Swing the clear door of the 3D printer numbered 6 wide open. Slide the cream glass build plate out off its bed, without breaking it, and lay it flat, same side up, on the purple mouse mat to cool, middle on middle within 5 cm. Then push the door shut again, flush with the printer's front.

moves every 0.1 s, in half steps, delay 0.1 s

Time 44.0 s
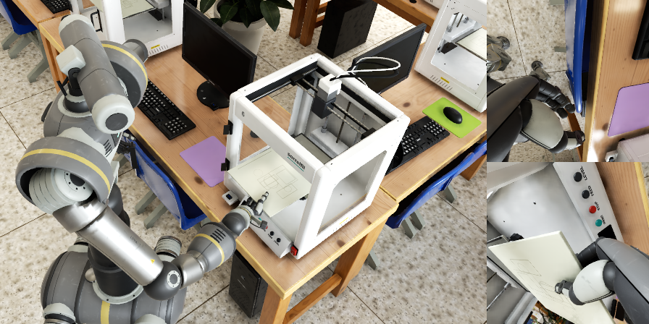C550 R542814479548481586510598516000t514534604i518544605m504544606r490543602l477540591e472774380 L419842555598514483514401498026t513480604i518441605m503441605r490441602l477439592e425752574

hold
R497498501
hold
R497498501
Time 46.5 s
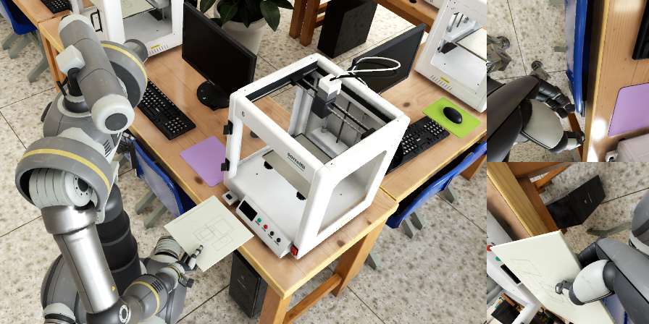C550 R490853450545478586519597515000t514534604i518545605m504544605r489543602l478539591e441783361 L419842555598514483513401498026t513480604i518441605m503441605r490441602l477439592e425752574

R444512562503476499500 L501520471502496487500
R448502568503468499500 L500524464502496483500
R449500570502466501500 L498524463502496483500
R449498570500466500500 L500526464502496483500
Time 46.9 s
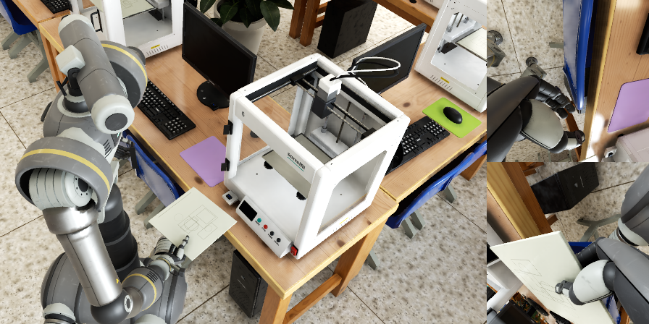C550 R477857463531477592516597518000t513534604i518545605m504544605r489543602l478539591e443786369 L419845550599506485506400497026t513480604i518441605m503441605r490441602l477439592e423759570

R451498571501466498500 L500526464501496485500
R455498571503468499500 L500526464499496484500
R463498573502474501500 L498526463502496483500
R470498572502482501500 L500526464502496483500
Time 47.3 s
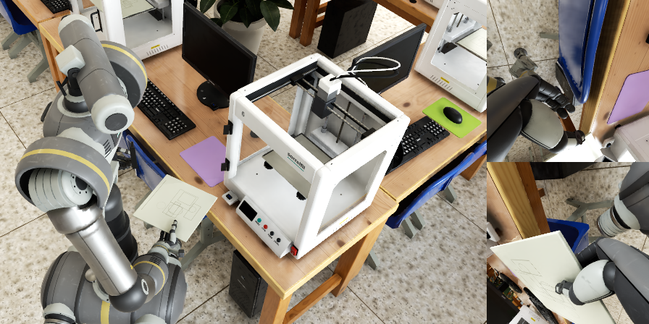C550 R466857478508478597512597521000t514534604i518545605m504544605r489543602l478539591e452787378 L419850543599494488494400496026t513480604i518441605m503441605r490441602l477439592e418769562

R477498571502488501500 L500524464501496485500
R486498572502492501500 L500524464501496485500
R492498574 L499524466501496485500
R493498575 L499516479
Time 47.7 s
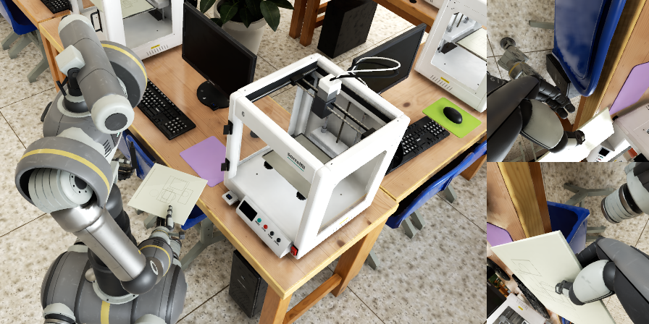C550 R461857493498478598509597522000t514534604i518545605m504544605r489543602l478539591e456788391 L419855535598483490482402495026t513480604i518441605m503441605r490441602l477439592e413777552

R494498569t503539472r501496499
R496498543 L500500500500500500500
R499498515
hold
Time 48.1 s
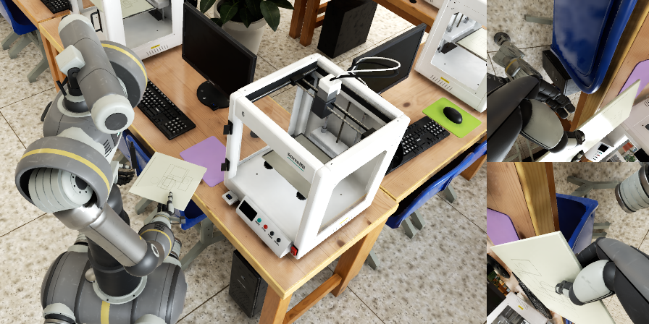C550 R460857507497478597509597522000t513534604i518544605m504544605r489542603l478539591e454790403 L419857533597478491478403495026t513480604i518441605m503441605r490441602l477439592e411780548

hold
hold
R500498500504498500500
L514500498
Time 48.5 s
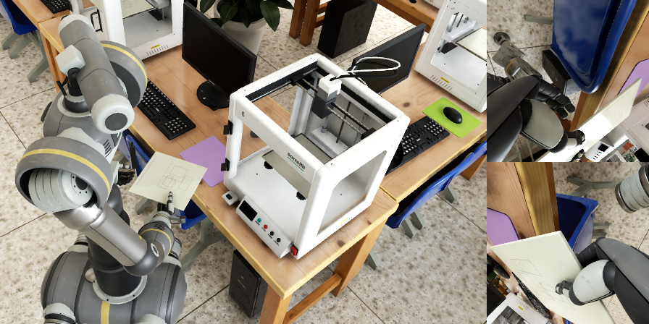C550 R460857507498478598509597522000t513534604i518545605m504544605r489542603l478539591e455789403 L419857532597478491478403495026t513480604i518441605m503441605r490441602l477439592e411780548

L541500494
R499496502502500501500 L563500491497500501500
L569500492e545494518
R500498500 L564500492497500501500e542494514
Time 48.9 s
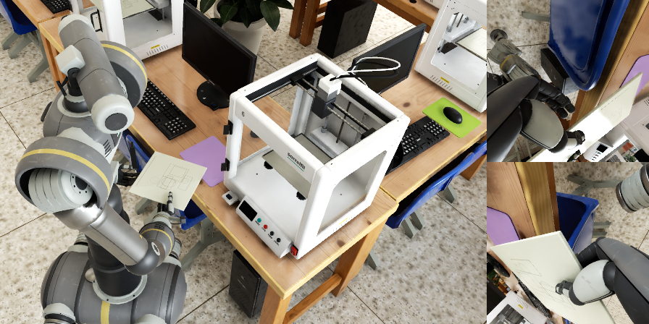C550 R460857507497477597509597523000t513534604i518544605m504544605r489542603l478539591e455789403 L428857531597479492478402496026t513480604i518441605m503441605r490441602l477439592e418779552

L557500493e535494511
L547500492
L538500495
L527500496
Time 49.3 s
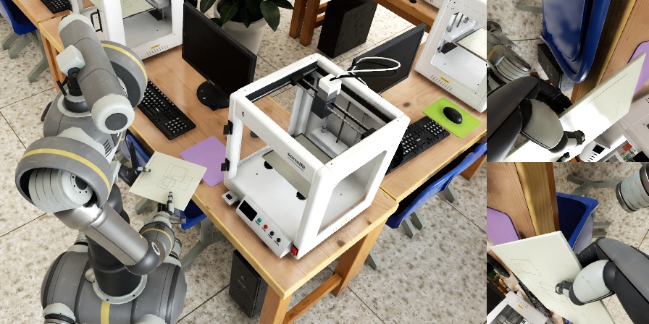C550 R460857506497477597509597523000t513534604i518545605m504544605r489542603l478539591e455789404 L439857530597479492479402496026t513480604i518441605m503441605r490441602l477439592e424777554

L513500497
hold
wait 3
L498500499
hold
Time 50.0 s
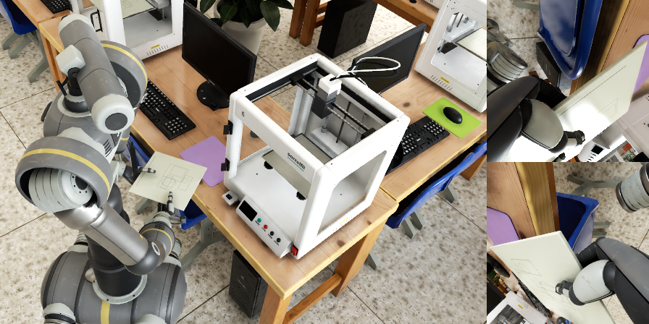C550 R460857506497477597509597523000t513534604i518544605m504544605r489542603l478539591e455789404 L442857529597479492479402496026t513480604i518441605m503441605r490441602l477439592e425777554

L498500499
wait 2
Rt503539473m501486492r501495498 Lt500497500i500504500m500503500r500504500l500504500
Lt500495500i500505500m500504500r500505500l500505500
Li500505500m500504500r500505500l500505500
Lt500496500i500505500m500504500r500505500l500505500
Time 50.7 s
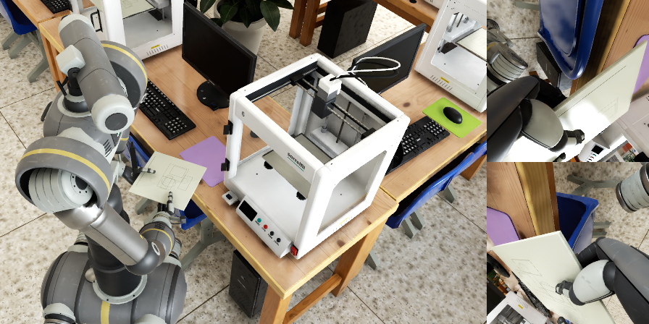C550 R460857506497477597509597523000t513534604i518545605m503544605r490542603l478539591e455789404 L442857529597479492479402496021t513478604i518444605m503443605r490444602l477442592e425777554

Lt500497500i500505500m500504500r500505500l500505500
Lt500496500i500506500m500504500r500505500l500505500
Lt500496500i500506500m500504500r500505500l500505500
Lt500496500i500506500m500504500r500505500l500505500
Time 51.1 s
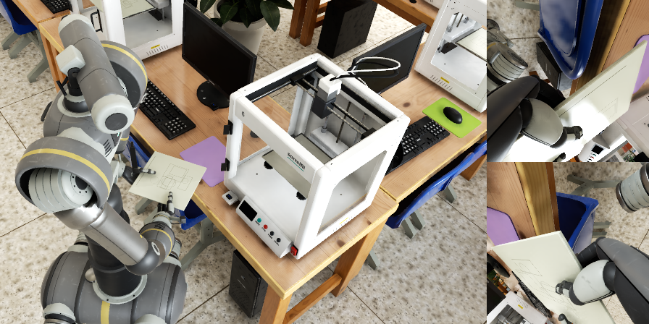C550 R460857506497477597509597523000t513534604i518545605m503544605r490542603l478539591e455789404 L442857529597479492479402496011t513473604i518451606m503448605r490450602l477448592e425777554

Lt500496500i500506499m500504500r500505500l500505500
Lt500496500i500501499m500504500r500505500l500505500
Lt500501500m500504500
Lm500504500
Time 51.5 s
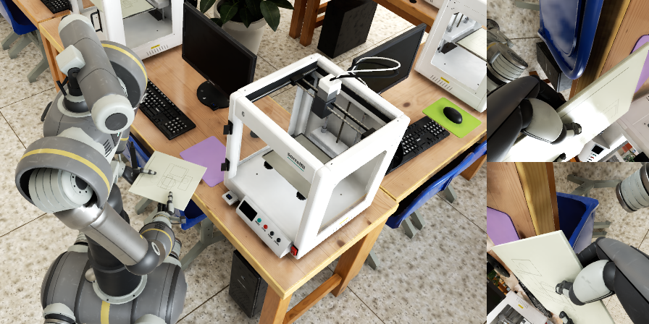C550 R460857506497477597509597523000t513534604i518545605m503544605r490542603l478539591e455789404 L442857529597479492479402496003t513469605i518454606m503453605r489456602l476454592e425777554

Lt500498499m500501500l500502500
Lt502480492i499510496m500503498r500503499l500502500
Lt504465481i498518491m500507495r501505498
Lt507458471i498524486m501511493r501507496
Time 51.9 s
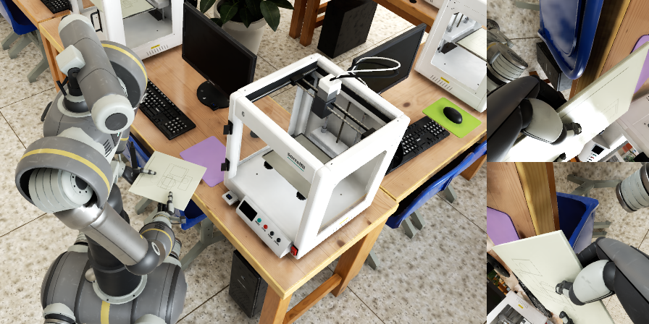C550 R460857506497477597509597523000t513534604i518545605m503544605r490542603l478539591e455789404 L442857529597479492479402496001t513468604i518455605m503455605r489457603l476457592e425777554

Lt506460472r502508496
hold
hold
R500500500500500500500t499522489i499488494m501493496r500497499 Lm498512494r501507496
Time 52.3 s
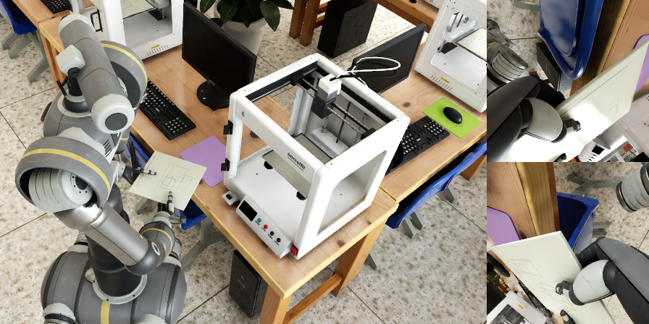C550 R460857507497477597509597523000t513533604i518544605m503544605r490542603l478539591e455789404 L442857529597479492479402496000t514466604i518455605m507455604r490457602l477458592e425777554

Rt501500500i500500501m500499500r500499500
Rt500499500i500501500m500501500r500501500l500501500
hold
Rt500501499i500501499m500501499r500502500l500502500
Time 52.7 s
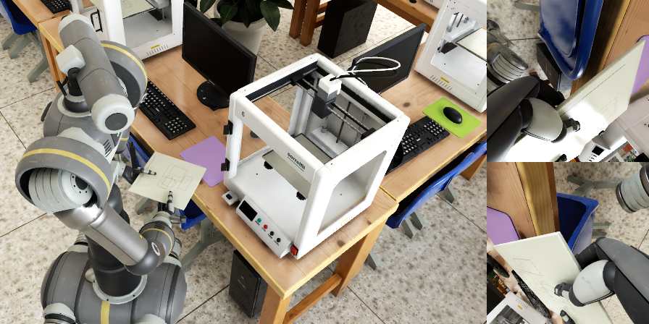C550 R460857507497478597509597522002t513531604i517546606m503544606r489542603l478539591e455789404 L442857529598480492479402496000t514466604i518455605m501456604r490458602l477458592e425777554

Rt500500499m500501500r500502500l500502500
Rt500496500i500504500m500506500r500505500l500505500
Rt499492500i500510500m500512500r501508499l499510500
Rt499488500i500512500m500511500r500511500l499513501
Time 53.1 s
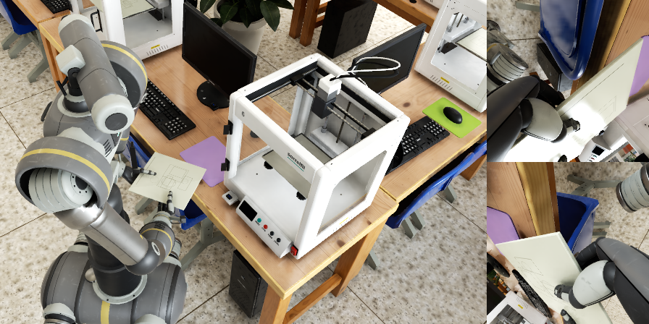C550 R460857507497477597509597523005t513530604i517548605m503547605r489545603l478542591e455789404 L442857529598480492479402496000t514466604i518455605m501456604r490458602l477458592e425777554

Rt499489500i500507500r500509500l499513501 Li498525486r501505497
Rt500494500r500507500l499510500
Rt500500501m501500500l500505500
Rt500503501 Lt505462473i498526485m503511493
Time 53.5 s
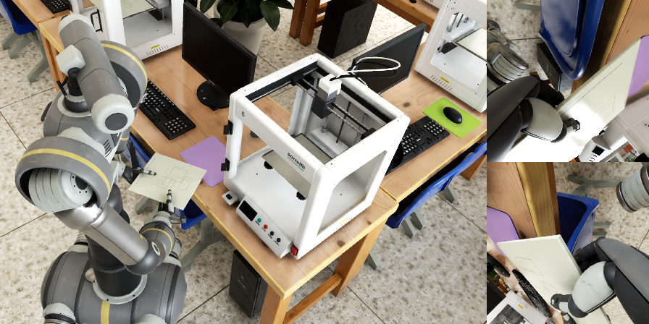C550 R460857507497477597509597523028t512518604i517558605m503558605r490557602l476558592e455789404 L442857529598480492479402496000t514465603i517454605m501456604r490458602l477458592e425777554

hold
hold
hold
hold
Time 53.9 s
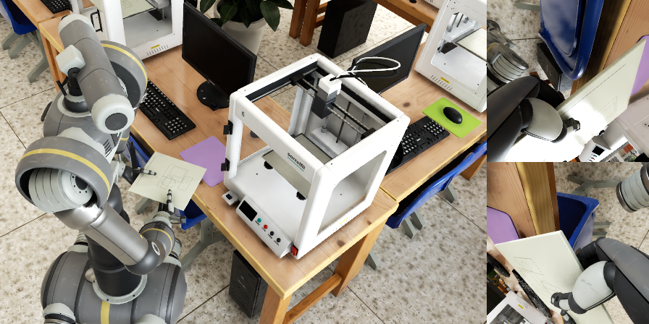C550 R460857507497477597509597523025t512520605i517558605m504557605r490558602l477559592e455789404 L442857529598480492479402496000t514466604i518455605m506454604r490457602l477458592e425777554

hold
R501500498
hold
R501500498
hold
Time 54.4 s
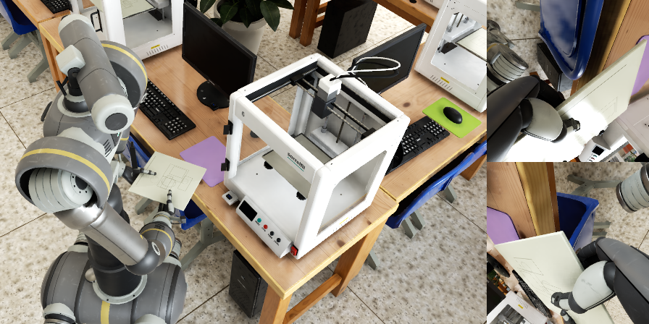C550 R460857506497477597509597523025t512521605i517558605m504557605r490558602l477559592e455789404 L442857529598480492479402496000t514466604i518455605m507454604r490457602l477458592e425777554

hold
R500500469t500497500i500503501m500504500r500503500l500504500 L517496524502506501500
R503498437t500493500i500506501m500507500r500507500l500507500 L533494550505514503500
R507498420t500490499i500509500m500510500r500510500l500509500 L542490564508518502500
R508494421499502502500t500489500i500510500m500511500r500511500l501508500 L543492562506520501500
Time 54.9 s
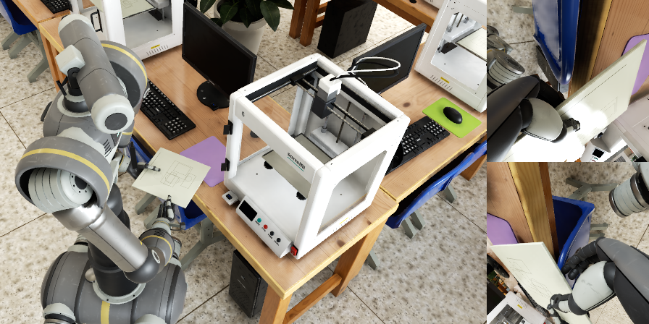C550 R461857498497477597509597523033t512517605i517562606m504562605r490563602l477564592e456789397 L446857536597482485481402495000t514466604i518455605m507454604r490457602l477458592e427774557

R519490418496504503500t500489500i500511500m500511500r500511500l500510499 L546492564505520503500
R533486413492506503500t500489500i500511500m500511500r500511500l500510498 L551492564507520504500
R543482410489508504500t501489500i500511500m500511500r500511500l500510497 L556492566506520505500
R548478405489510504500t501488500i500511500m500511500r500510500l500510496e507464414 L558496567505520507500m498513493r500505498
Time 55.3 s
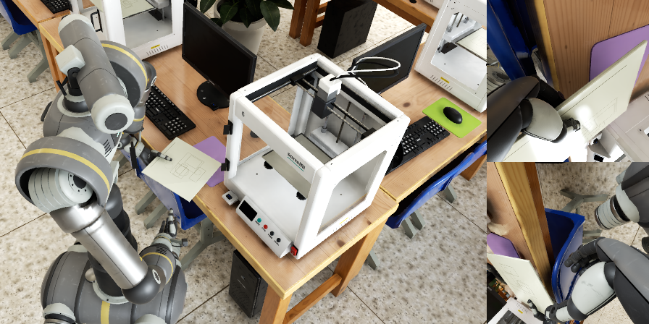C550 R466855480501482598508598518061t512503605i517576606m504576605r490577602l477577591e458784381 L456856549594486470483402492000t514466604i518455605m507454604r490457602l477458592e433767564

R550476404488510505500t500489499i500510499m500511500r500509500l500509496e510458418 L559498566504520506500
R550476404488510505500t500492499i500507499m500508500r500507500l500506497 L559498561504520506500
R552478405488510505500r500505500 L559500557504518504500i498526484m503510494r501505498
R552478405488512505500l500502499 L557502551506516505500
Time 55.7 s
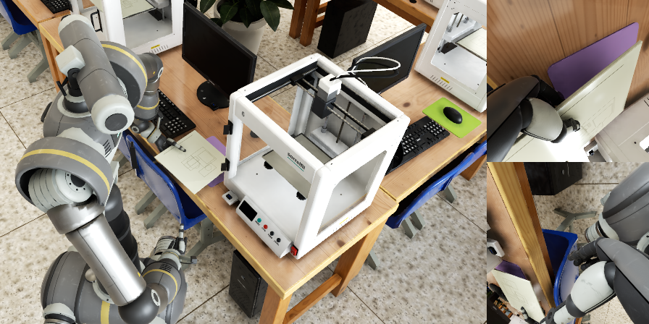C550 R477850460509491599505599509081t513491604i517588605m503589606r490588603l477587586e461775364 L468856562590493456488401491000t513466604i518454605m501456604r489458602l477458592e438761568

R551478407488512505500 L554502545504514504500
R550478406488510505500 L550502543504512504500
R552476405489510504500 L544504533504510504500
R552476405488510505500 L535504524504506504500
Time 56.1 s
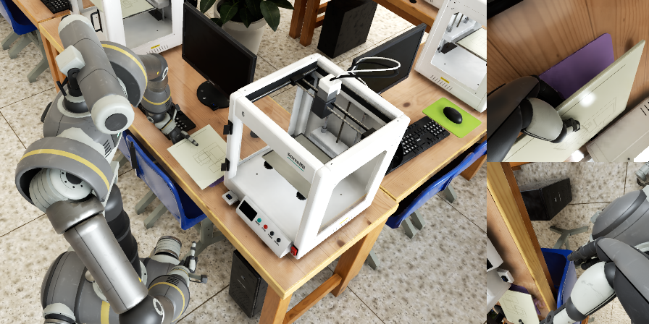C550 R488846440517500599502600499081t513490603i517587605m503589606r490590602l477588586e465762352 L479857571585499447491401488000t514466604i518455605m504455604r490457602l477458592e443760567

R550478406488510505500 L524504514504504506500
R549478413489510504500 L515504510504502509500
R531486444494506504500 L508506506505500512500
L504506502504498513500
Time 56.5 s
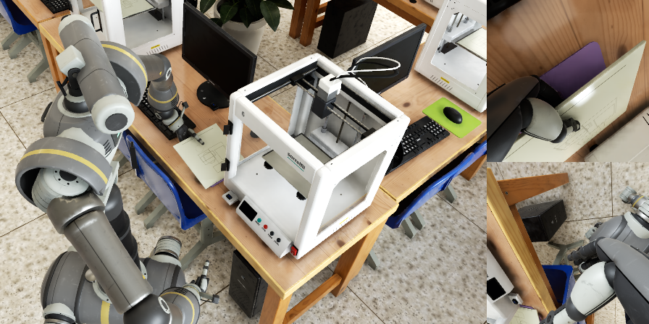C550 R499841421524509597498600491081t513490603i517587605m503589606r490590602l477588586e470748346 L484859574583506445497401484000t514466604i518455605m504455604r489457602l477458592e445760567

R500502500 L500506500503498517500t505463474m501511494r501506497
L497506501502496519500
R500500500 L497506501503496521500r501507497l501502499e503474513
L498506499504496522500
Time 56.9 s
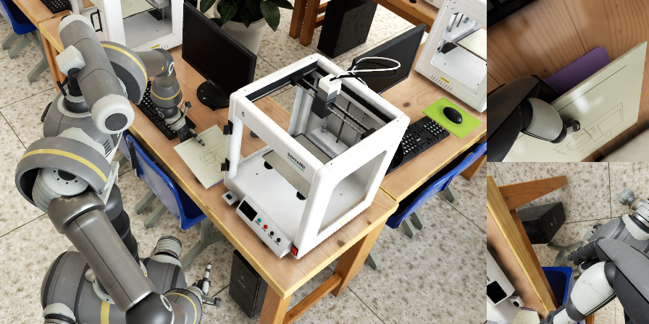C550 R499841420524509597497600491081t513490603i517587605m504589606r490590602l477588586e471746346 L484861575583518447510402481000t513466604i518455605m508455604r489456602l476457592e447756569

L499506502505496521500
L498506499504496520500m497512493l502502499
hold
L498500499500500504500
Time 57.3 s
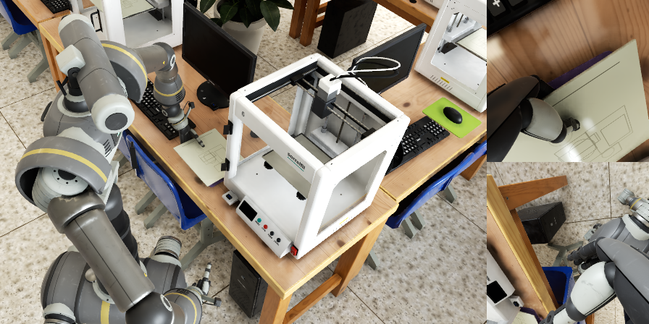C550 R499841420524509597497600491081t513490603i517587605m504589606r490590602l477588586e471746346 L484862575581531450524405479000t514465603i518454605m505455604r489457602l477457592e449751571

Lt504464475i498527483m500510494
L500500500499500502500
Lm502509496r502507497
hold
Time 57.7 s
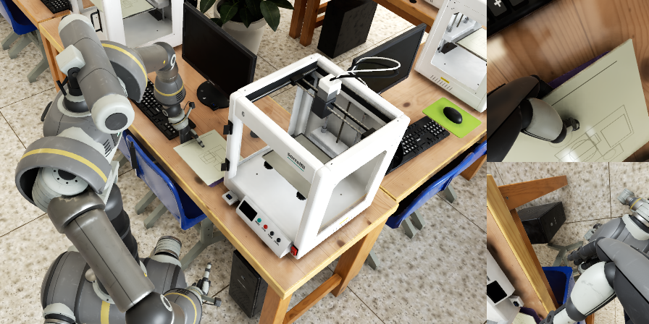C550 R499841420524509597497600491081t513490603i517587605m504589606r490590602l477588586e471746346 L484863575580532449524405479000t513465603i517454605m501456604r489457602l477457592e449751571

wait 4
Lt504465476m502510494l501502499
hold
hold
hold
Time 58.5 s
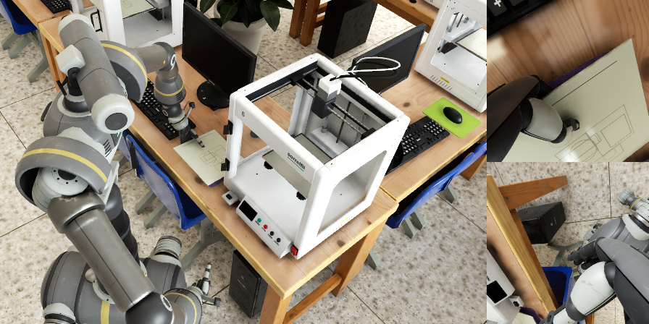C550 R499841420524509597497600491081t513490603i517587605m504589606r490590602l477588586e471746346 L484863575580532449524405479000t514465603i517454605m501456604r490457602l476457591e449751571

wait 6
Lt503465477i498528482
hold
hold
hold
hold
hold
Lt502466479i498527484m503510494
L500500500504502500500t500482492i499514494m502505498r500503499l501501500
L500500500507502499500t501500500i500500499m499500500r499500500l500499500
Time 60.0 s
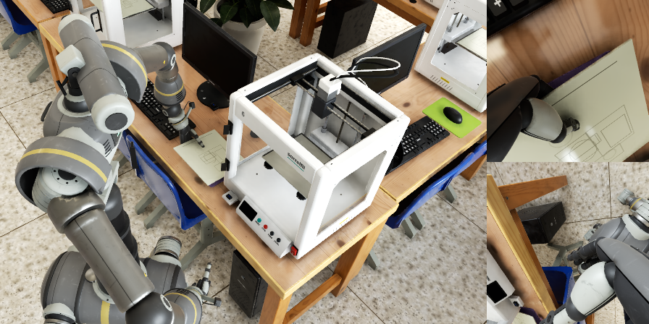C550 R499841420524509597497600491081t513490603i517587605m504589606r490590602l477588586e471746346 L484863575580532449524405478000t513465603i517454605m502456604r490457602l476457591e449751571

L498500499507502499500t500501500i500499500m499500500r500499500
L500500500508502497500m499500500l500499500
L500500500506502496500t500500499i500499500m500500499r501500499
L500498500505502498500t500500499i500499500m500499499r501499499l500499500
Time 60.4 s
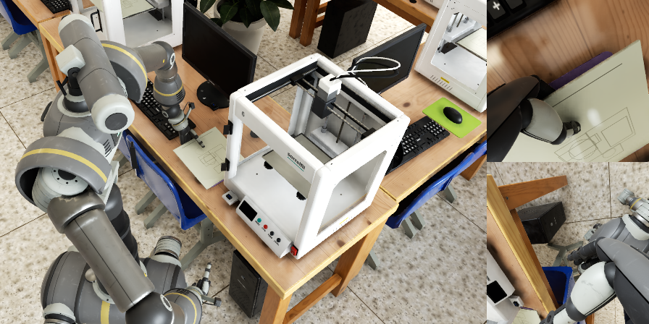C550 R499841420524509597497600491081t513490603i517587605m504589606r490590602l477588586e471746346 L484863575580533450522406472002t513467604i517453606m501454605r490455603l476454592e448751571

L500498500504502502500t500504500i500495500m500494499r500495499l500497499
L499498502503500504500t500509501i500491500m501490500r500492499l501490499
L497500501501498507500i500493499l502487499
L497502501500498509500i500497500m502492501r500493500l502489499
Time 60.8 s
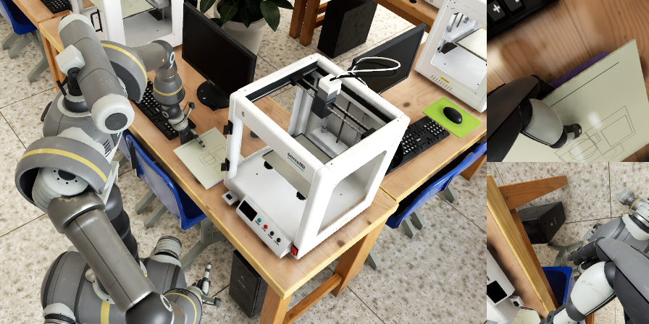C550 R499841420524509597497600491081t513490603i517587605m504589606r490590602l477588586e471746346 L484862575579535450522407470012t513473604i517446605m502450604r490449602l476448591e448750572

L496502503498498508500m502492501l502492499
L496502503498498508500r500498500
L493504505500498513500m502492502l501498500
L489506508502498519500m501492502l501500500
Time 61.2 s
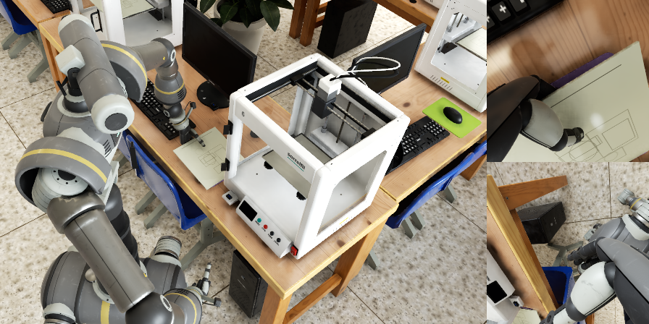C550 R499841420524509597497600491081t513490603i517587605m504589606r490590602l477588586e471746346 L483863575577541452530409471018t513476604i517445605m504446604r490444602l478437590e449748572

L484506510504496522500t499500500m501492502
L480506512507496526500l500501501e503482508
L475506514508496524500l499502501e498484508
L474504516508498520500l499503501e500486504
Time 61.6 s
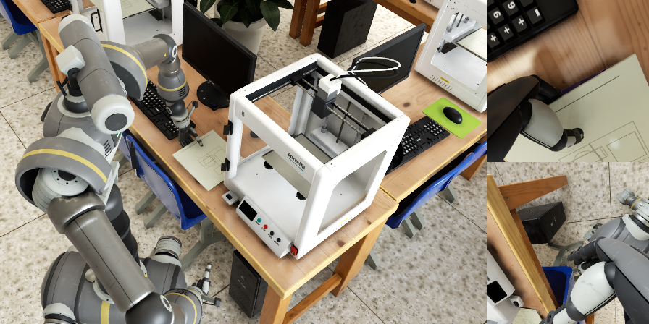C550 R499841420524509597497600491081t513490603i517587605m504589606r490590602l477588586e471746346 L480864577572553455543415469019t512477604i517445605m505446605r490444602l479437591e450745573

L471504517507498517500m500492502l500504501e504490502
L474504516504498513500m500492502l500505500e502494501
L478504513502500510500l500505500e495498502
L480502512502500505500m499493502l500505500e495500502
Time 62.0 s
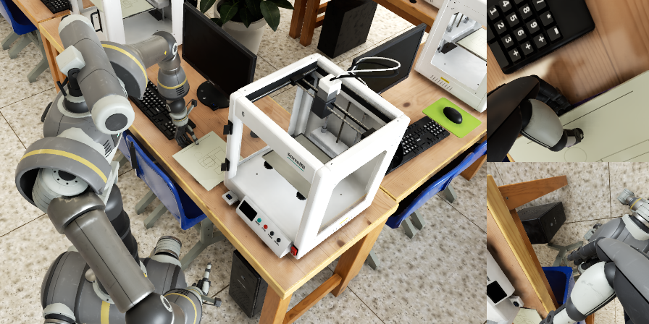C550 R499841420524509597497600491081t513490603i517587605m504589606r490590602l477588586e471746345 L475865580566562459553422466020t512477604i517445605m505443605r490444602l478440592e450743574

L481502511l499504500
L481502511501500503500l499500500
L478502512m499495501
L480500512m499495501
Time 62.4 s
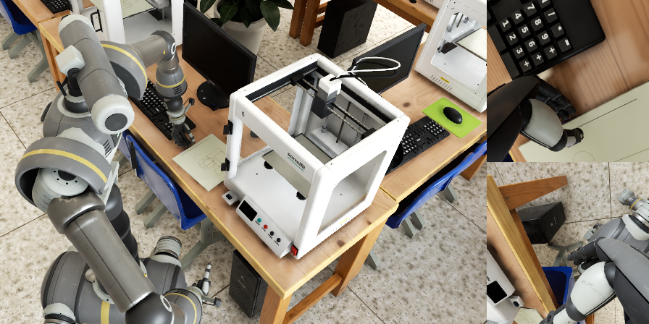C550 R499841420524509597497600491081t513490603i517587605m504589606r490590602l477588586e471746346 L471865583565564459554423465020t512477604i517445606m504443606r490444602l477444592e449743575

Ll500499500
L496502503m499496501
hold
Lm499497500
hold
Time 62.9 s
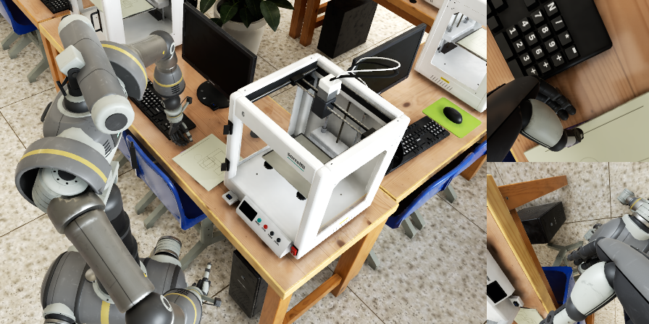C550 R499841420524509597497600491081t513490603i517587605m504589606r490590602l477588586e471746346 L469865584565564459554424465020t512477604i517445606m503443605r490444602l477443592e448743575

Lm500497500
Lm500497501
Lm500498501
hold
Lm500498501
hold
hold
Lm500499500
hold
hold
Lm501499500
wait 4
Lm500499501
hold
Lm499499501
hold
Lm499499500
hold
L500500500
hold
hold
hold
Lm501500500
hold
hold
hold
Lm500500499
hold
hold
hold
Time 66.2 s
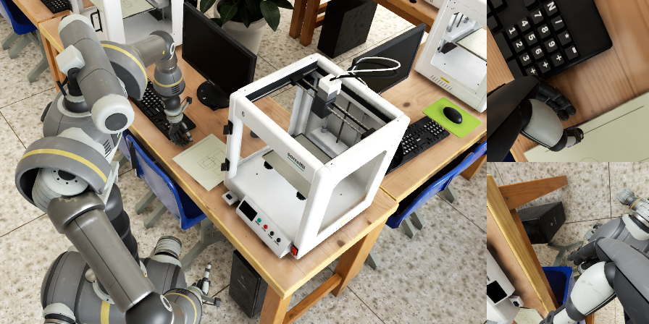C550 R499841420524509597497600491081t513490603i517587605m504589606r490590602l477588586e471746346 L469865584565564459554423466019t512477604i517445606m504445605r490444602l477443592e448743575

Lm500500501
L500498500i500502500l500501500
L496476491496502496500t500496501i500505500m500503501r500504500l500504500
L491448478492504489500t500496500i500506500m500505500l500505500
L483436458486506484500t500495500i500506500m500506500r500504500l500505500
L478440437481508479500t500494500i500504500m500506500r500504500l500505500
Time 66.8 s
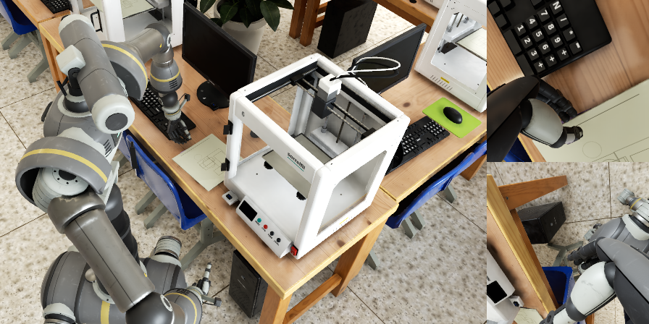C550 R499841420524509597497600491081t513490603i517587605m504589606r490590602l477588586e471746346 L468858581567559455550419468012t512474605i517450606m504448606r490448602l477447592e445738577

L475448420479510476500t501491497i500505498m500502499r500505500
L473452408475512474500t500499500i500501500m500501500r499500500l500501500
L469456402473512473500t500500499i500501500m500501500r500502500l500501500
L468458399473512473500t501489496i500506498m500504498
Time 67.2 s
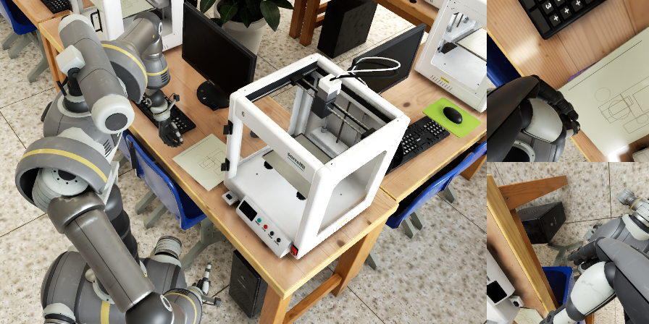C550 R499841420524509597497600491081t513490603i517587605m504589606r490590602l477588586e471746346 L462846563572539442533408479002t513468604i517454605m504452605r489451602l477450592e437730581

L467458401476510472500t500502501i501500500m500501500r500500501
L468458399476510472500t500501501i500500499m500501500r500501500
L468458399473512473500t500502501
L470460400475512474500t500501501i500498501m500499500
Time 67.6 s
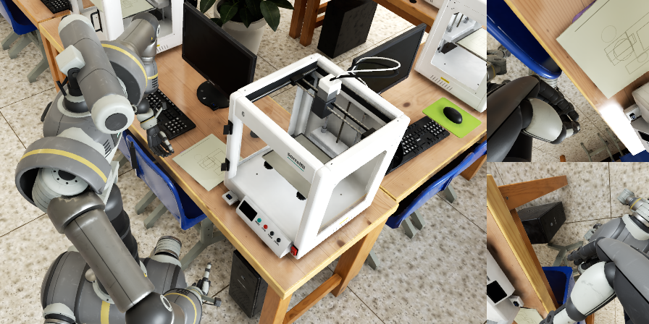C550 R499841420524509597497600491081t513490603i517587605m504589606r490590602l477588586e471746346 L456836541572513432512401495000t513467604i518455604m504454605r490452602l477451592e436731581

L476468410480508478500
L487476419483504485500
L498486429488502492500t500501500e512528490
L506494436492498498500
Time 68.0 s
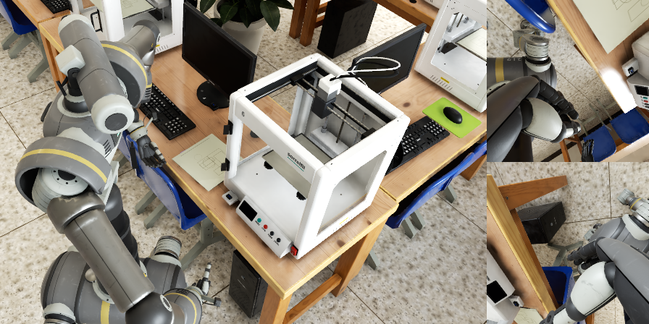C550 R499841420524509597497600491081t513490603i517587605m504589606r490590602l477588586e471746346 L452829522569493428499400509003t513468605i518453606m504453605r490453602l477451592e436737579

L514498433492492503500
L516500423490486506500
L525500410487480509500
L536500402482474509500
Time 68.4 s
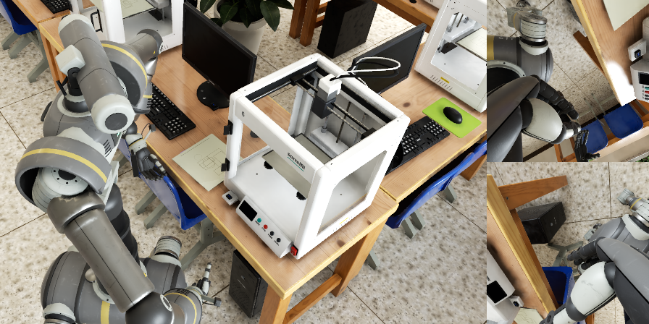C550 R499841420524509597497600491081t513490603i517587605m504589606r490590602l477588586e471746346 L455829507575490434500401515003t512469604i518453606m504453605r490453602l477451592e438744577

L545498402481470511500
L553498404481470511500e524570456
L563498411480468508500
L571498417481468506500
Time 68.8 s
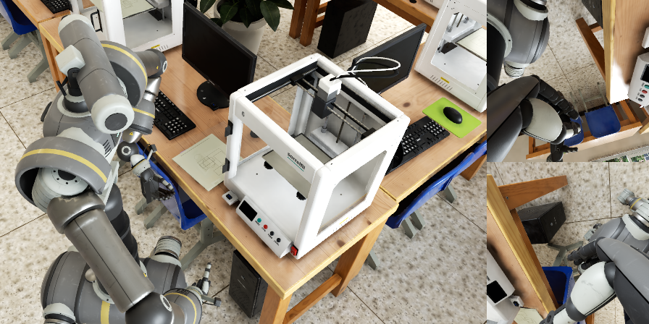C550 R499841420524509597497600491081t513490603i517587605m504589606r490590602l477588586e471746346 L465828487587488453502404529003t512469604i518453606m504453605r490453602l477451592e442757569

L575498426483466507500
L581498433484466505500
L585500442482466504500
L590500451483466503500e532542440
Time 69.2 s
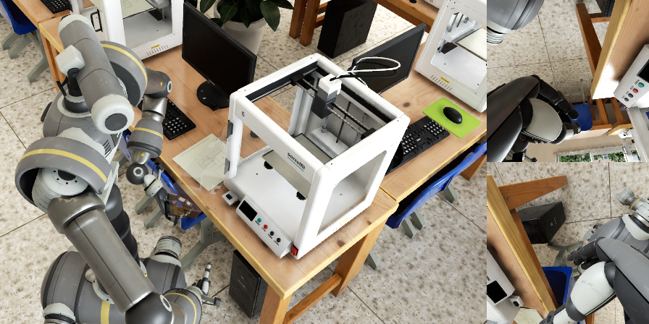C550 R499841420524509597497600491081t513490603i517587605m504589606r490590602l477588586e471746345 L484828471597487481496410543003t512469604i518453606m504453605r490453602l477451592e448774554

L591498461484466501500e534536441
L594496469484464501500e530532441
L591498479487464500500e526528444
L592498486487464500500e526524444
